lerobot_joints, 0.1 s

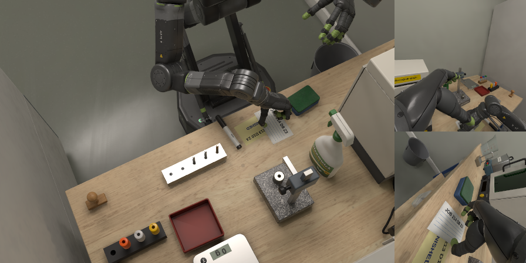R joints 37 23 -29 105 -128 82 124, 498 -100 23, 43 -8 -90, 5 100 -7, 41, tips 15 8 117, 15 86 118, 6 43 74, -10 40 66, -21 39 60. L joints 63 29 -26 126 61 -75 66, 423 15 353, 8 -78 -62, -91 20 -38, 96, tips 15 12 123, 21 -106 124, 4 -106 125, -13 -107 122, -28 -104 102. Torso joints 324. Camera 955 -555 1284, -39 15 -91, 44 90 -4
{"right_j1.pos": 36.5, "right_j2.pos": 23.5, "right_j3.pos": -29.3, "right_j4.pos": 104.6, "right_j5.pos": -127.7, "right_j6.pos": 82.3, "right_j7.pos": 124.3, "right_grip.pos": 43, "right_thumb_x.pos": 15.3, "right_thumb_y.pos": 8.2, "right_thumb_z.pos": 117.4, "right_index_x.pos": 14.9, "right_index_y.pos": 85.8, "right_index_z.pos": 118.5, "right_middle_x.pos": 5.9, "right_middle_y.pos": 43.5, "right_middle_z.pos": 73.9, "right_ring_x.pos": -10.0, "right_ring_y.pos": 40.0, "right_ring_z.pos": 66.1, "right_little_x.pos": -21.3, "right_little_y.pos": 39.1, "right_little_z.pos": 59.8, "left_j1.pos": 62.5, "left_j2.pos": 28.7, "left_j3.pos": -26.1, "left_j4.pos": 125.6, "left_j5.pos": 61.3, "left_j6.pos": -75.0, "left_j7.pos": 66.2, "left_grip.pos": 100, "left_thumb_x.pos": 15.0, "left_thumb_y.pos": 12.0, "left_thumb_z.pos": 123.1, "left_index_x.pos": 21.1, "left_index_y.pos": -105.7, "left_index_z.pos": 124.2, "left_middle_x.pos": 4.0, "left_middle_y.pos": -106.2, "left_middle_z.pos": 125.3, "left_ring_x.pos": -12.6, "left_ring_y.pos": -106.9, "left_ring_z.pos": 121.5, "left_little_x.pos": -28.1, "left_little_y.pos": -104.4, "left_little_z.pos": 102.2, "t1.pos": 324.4}

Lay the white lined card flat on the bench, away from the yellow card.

{"right_j1.pos": 35.9, "right_j2.pos": 23.4, "right_j3.pos": -29.5, "right_j4.pos": 104.5, "right_j5.pos": -128.2, "right_j6.pos": 81.5, "right_j7.pos": 124.0, "right_grip.pos": 43, "right_thumb_x.pos": 15.3, "right_thumb_y.pos": 8.4, "right_thumb_z.pos": 117.6, "right_index_x.pos": 15.0, "right_index_y.pos": 85.7, "right_index_z.pos": 118.6, "right_middle_x.pos": 5.9, "right_middle_y.pos": 43.5, "right_middle_z.pos": 74.1, "right_ring_x.pos": -10.1, "right_ring_y.pos": 40.4, "right_ring_z.pos": 65.7, "right_little_x.pos": -21.2, "right_little_y.pos": 39.4, "right_little_z.pos": 59.7, "left_j1.pos": 62.5, "left_j2.pos": 28.7, "left_j3.pos": -26.1, "left_j4.pos": 125.6, "left_j5.pos": 61.3, "left_j6.pos": -75.0, "left_j7.pos": 66.2, "left_grip.pos": 100, "left_thumb_x.pos": 15.0, "left_thumb_y.pos": 11.9, "left_thumb_z.pos": 123.1, "left_index_x.pos": 21.1, "left_index_y.pos": -105.6, "left_index_z.pos": 124.2, "left_middle_x.pos": 4.0, "left_middle_y.pos": -106.2, "left_middle_z.pos": 125.3, "left_ring_x.pos": -12.6, "left_ring_y.pos": -106.9, "left_ring_z.pos": 121.5, "left_little_x.pos": -28.1, "left_little_y.pos": -104.4, "left_little_z.pos": 102.2, "t1.pos": 324.4}
